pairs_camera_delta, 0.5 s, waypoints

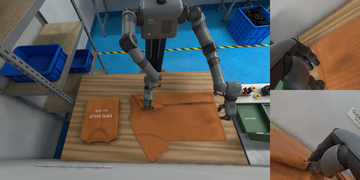R 106 135 938, -3 92 39, -16 38 -91, 0, tips 15 38 124, 24 51 125, 6 52 126, -13 48 121. L 604 167 857, 7 47 88, -14 -87 48, 33, tips 16 -22 124, 26 -72 125, 6 -72 125, -15 -72 121. Base. Camera 957, -8 -48 -87

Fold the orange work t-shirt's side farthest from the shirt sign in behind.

R: position x=+1 y=+9 z=+2 rotation rx=+1.1 ry=-0.1 rz=+0.0 thumb thumb_x=+8 thumb_y=+43 thumb_z=-24 index index_x=-2 index_y=-27 index_z=-14 middle middle_x=+0 middle_y=-15 middle_z=-9 ring ring_x=+0 ring_y=+0 ring_z=+0 | L: position x=+1 y=+0 z=+0 thumb thumb_x=+0 thumb_y=+0 thumb_z=+0 index index_x=+0 index_y=+0 index_z=+0 middle middle_x=+0 middle_y=+0 middle_z=+0 ring ring_x=+0 ring_y=+1 ring_z=+0 | base forward=+0 left=+0 turn_left=+0.0
